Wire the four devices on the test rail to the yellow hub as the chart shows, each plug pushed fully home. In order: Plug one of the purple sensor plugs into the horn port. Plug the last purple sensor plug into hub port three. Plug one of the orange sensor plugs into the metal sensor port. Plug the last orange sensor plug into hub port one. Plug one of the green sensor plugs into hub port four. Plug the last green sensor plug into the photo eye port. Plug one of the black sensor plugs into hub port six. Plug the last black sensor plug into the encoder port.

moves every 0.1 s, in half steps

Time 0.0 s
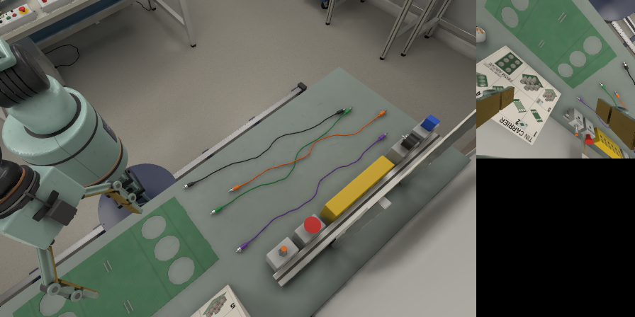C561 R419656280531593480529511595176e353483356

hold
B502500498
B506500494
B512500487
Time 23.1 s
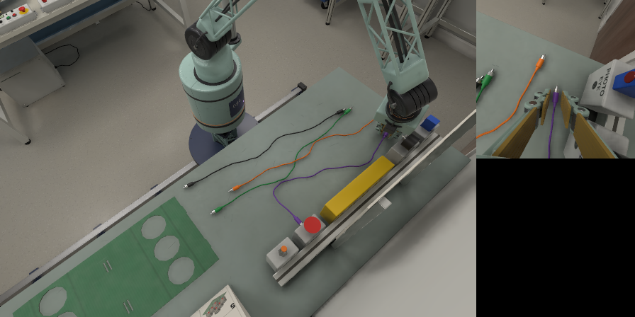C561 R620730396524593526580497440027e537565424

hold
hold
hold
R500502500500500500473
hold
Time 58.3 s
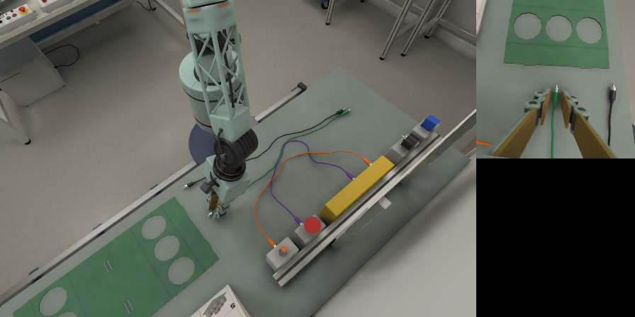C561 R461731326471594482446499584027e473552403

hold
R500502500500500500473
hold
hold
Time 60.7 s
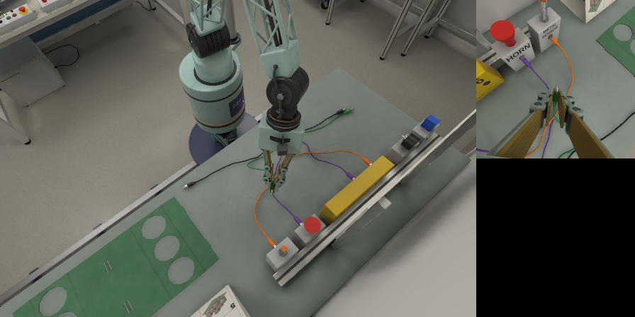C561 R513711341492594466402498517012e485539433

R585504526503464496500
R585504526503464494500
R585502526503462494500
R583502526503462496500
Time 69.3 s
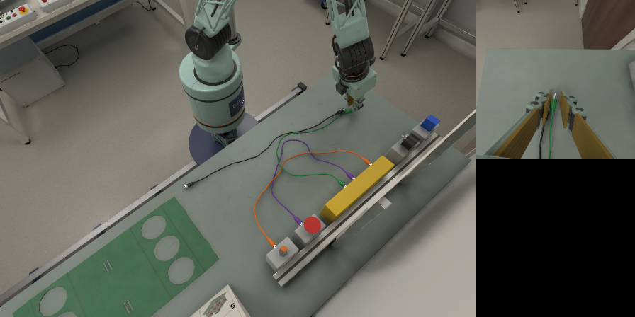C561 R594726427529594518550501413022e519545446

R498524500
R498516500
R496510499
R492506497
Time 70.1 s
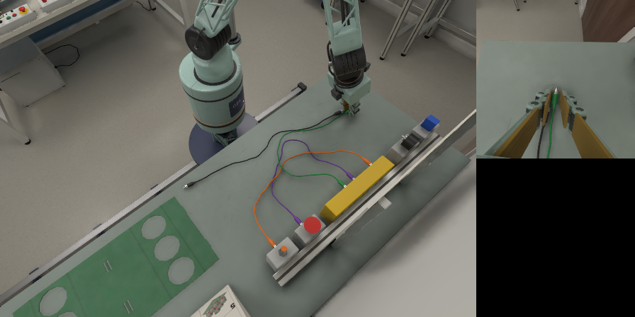C561 R591731425530594518550500413022e521547443

R494502497
hold
hold
R498502500500500500478
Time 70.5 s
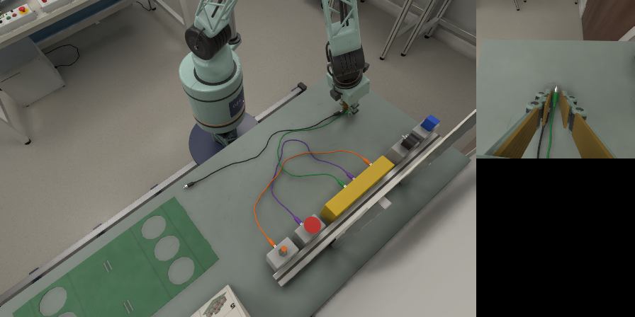C561 R591731425530594518550500413022e521547443

hold
hold
R500502500
hold
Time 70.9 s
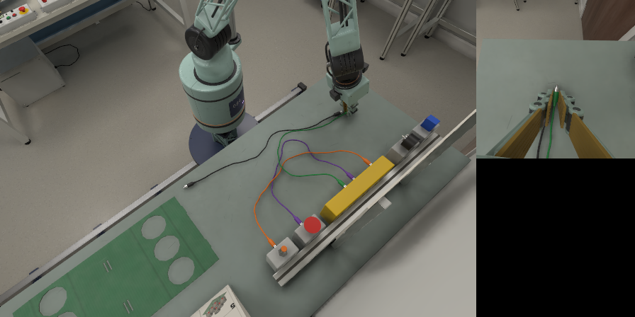C561 R591731425530594518550500413012e521547443

hold
R500500500
R500490500
R500476500
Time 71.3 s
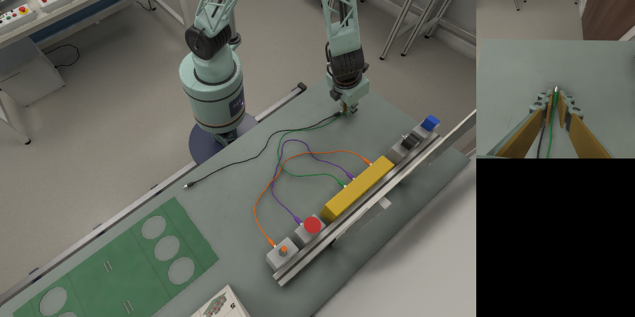C561 R591730425530594518550500413012e520547443

R502462498500508500500
R506454497500518500500
R515454494500528500500
R523458491500534500500
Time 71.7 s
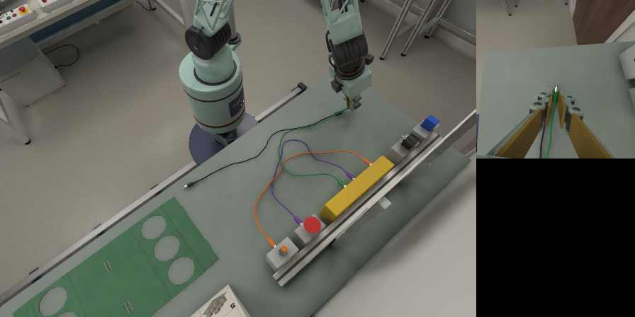C561 R592721424532594513538500407012e513542449

R532466488500534500500
R536470485498536500500
R541478481498536500500
R543484482498536500500
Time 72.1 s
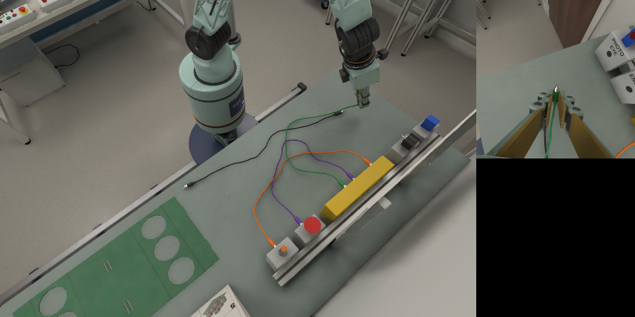C561 R600714421534594504512500401012e512540455

R545490482500536500500
R545492484500536498500
R543494482498534498500
R541496483498532498500
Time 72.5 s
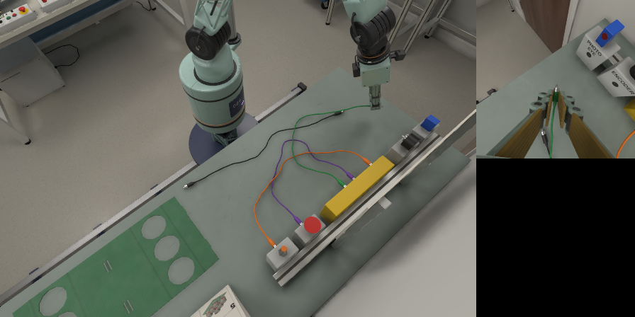C561 R609713417533594496485501401012e516541456

R538498485498530498500
R536502485498530498500
R537502483498530498500
R537504483498530500500
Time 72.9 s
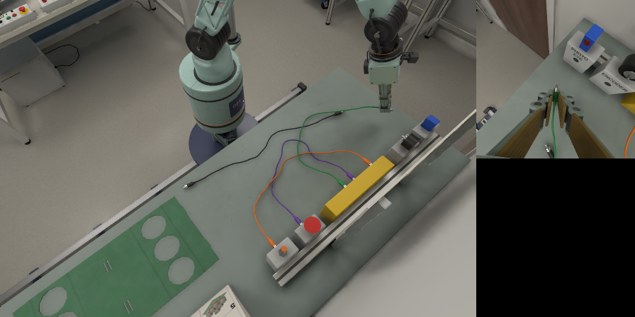C561 R617713413532594488463501407012e522543457

R537504481498530500500
R537508481498530500500
R538510477498534498500
R540512475496536497500
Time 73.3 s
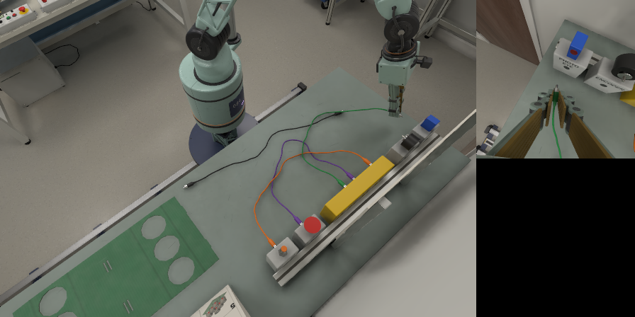C561 R625714409528594481442501418012e529547457

R536518473496536499500
R532518474496534499500
R523516477498528498500
R512512486498520498500
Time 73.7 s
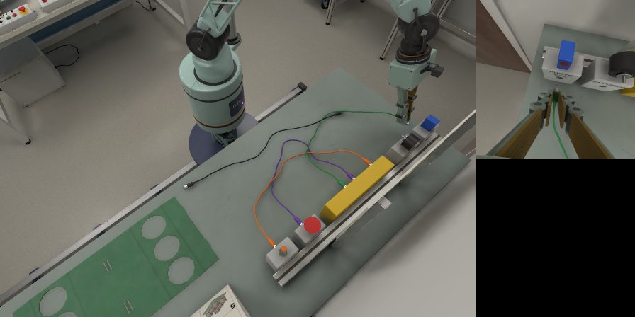C561 R632718403522594474424500435012e539553456

R503506494
hold
R500498500
hold
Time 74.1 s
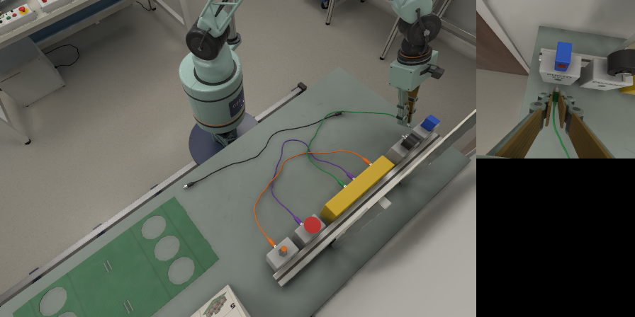C561 R633719402522594473422500438012e540554456

hold
R503500496
R505500493
R505500493
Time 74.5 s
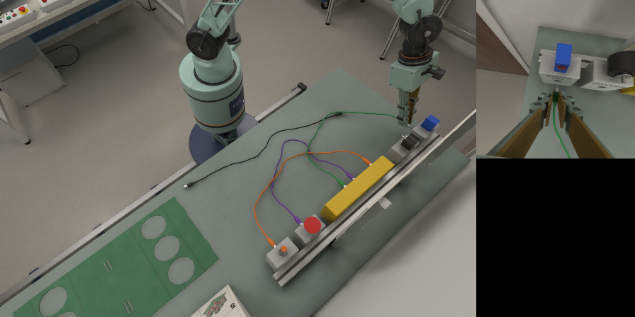C561 R633719402522594473422500438012e540554456

R505498493
R507500493
R507500493
R507500491
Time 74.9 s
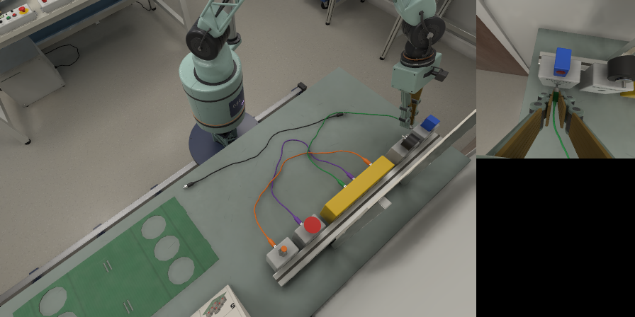C561 R635719400522594473422500438012e541555455

R507500491
R510500489
R510500489
R512500488
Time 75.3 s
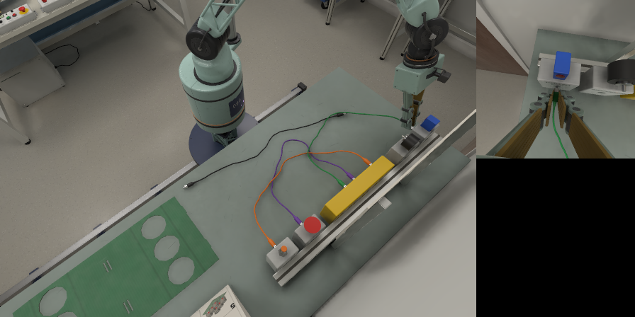C561 R635719399521594474422500438012e542555454

R512500488
hold
hold
R503500494496502497510
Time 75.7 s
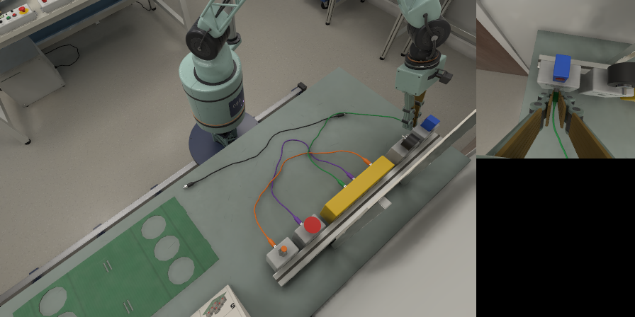C561 R636719398521594473422500438012e542556453

R502500498
R500502502
R497500504
R498500502
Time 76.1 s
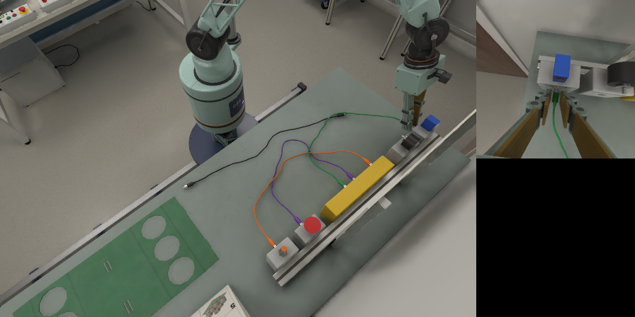C561 R636719398521594472421500439023e542556454

R498500502500500500490
hold
R500500500
hold
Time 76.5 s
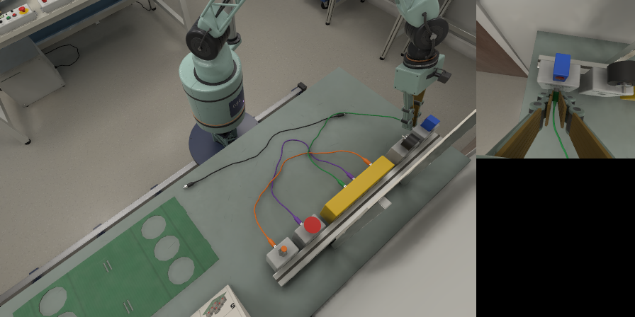C561 R636719398521594472421500439014e542556454

hold
R500500500500500500513
hold
hold
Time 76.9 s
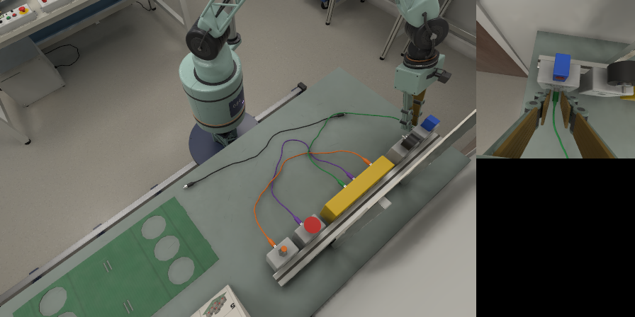C561 R636719398521594472421500439027e542556454

hold
R498492502
R493478507
R478464511
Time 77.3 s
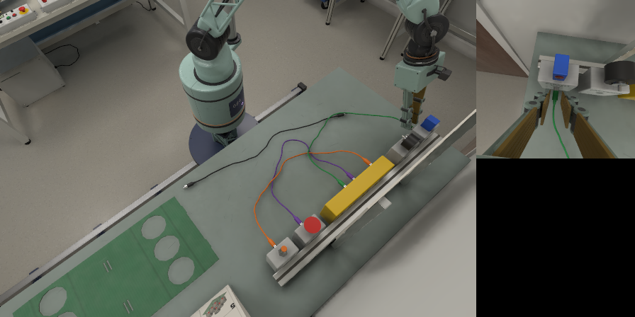C561 R635716399521594472421500439027e540554455

R456454512500502500500
R431456503500508500500
R411470490502516500500
R400486478502524502500
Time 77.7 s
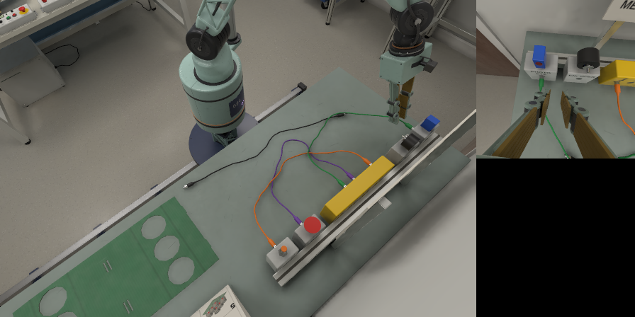C561 R619708399520593471416501445027e528546458

R394492475502526502500
R394494475502528502500
R393498471501528504500
R395500471499528506500
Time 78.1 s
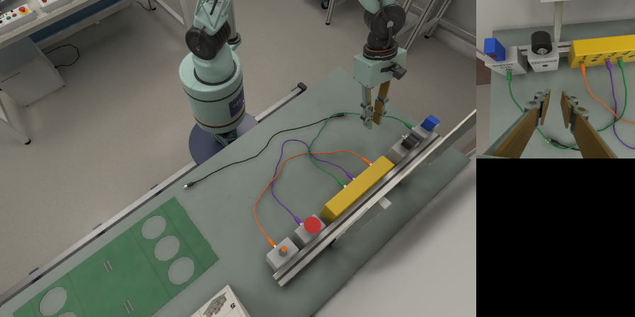C561 R596707394515594468407502463027e515540458

R397500472499528504500
R395502471499528504500
R393502469501528504500
R395502471501528506500
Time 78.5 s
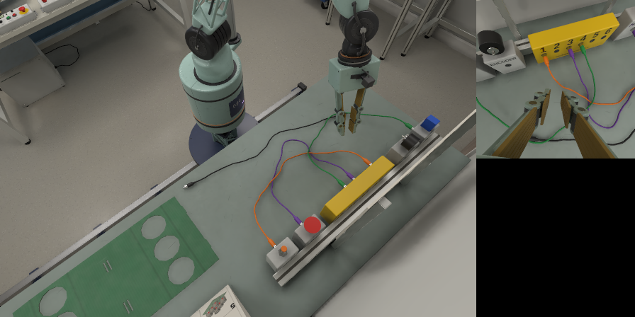C561 R573707388509594467402503482027e505537458

R397502472499528506500
R397502472499528504500
R393502469499528504500
R393500469499528504500
